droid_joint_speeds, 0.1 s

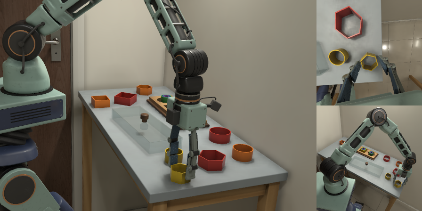R joints 34 47 -40 103 41 45 -86, 249 -444 39, 0 0 -100, -17 -99 0, 67. Torso joints 345. Base. Camera -462 -1088 522, 65 69 -31, 74 -67 6

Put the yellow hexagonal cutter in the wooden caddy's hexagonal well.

[0.02, 0.00, 0.03, -0.01, -0.02, 0.00, -0.07, 0.64, 0.000, 0.000, 0.000, 0.00]
